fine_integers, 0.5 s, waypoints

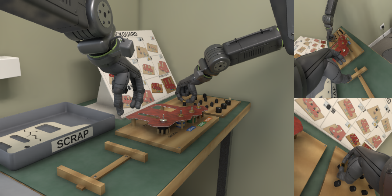R 587 -188 6, 7 1 -100, 99 13 7, 4, tips 15 27 90, 15 49 92, 6 37 56, -8 33 51, -18 33 46. L 384 178 108, 0 0 -100, -38 92 0, 40, tips 13 -13 104, 20 -66 105, 6 -65 105, -8 -34 56, -18 -33 50. Base. Camera -68 461 273, 78 -57 -26, -59 -81 1
58682,-18804,609,20422,23261,867,359,1454,2676,8981,1521,4891,9170,574,3699,5559,-825,3339,5093,-1757,3303,4589,38366,17780,10800,6103,-30778,-9,3980,1282,-1310,10427,1960,-6567,10521,551,-6533,10489,-791,-3385,5556,-1769,-3259,5004,0,0,0

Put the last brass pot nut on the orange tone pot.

58627,-18877,3136,20406,24499,-894,0,1510,3102,8814,1622,4343,8915,575,3750,5292,-827,3343,4917,-1780,3442,4326,38339,17789,10800,6102,-30776,-3,3937,1299,-1285,10426,1959,-6507,10520,502,-6611,10489,-869,-3386,5585,-1748,-3258,5007,-1,-2,-1
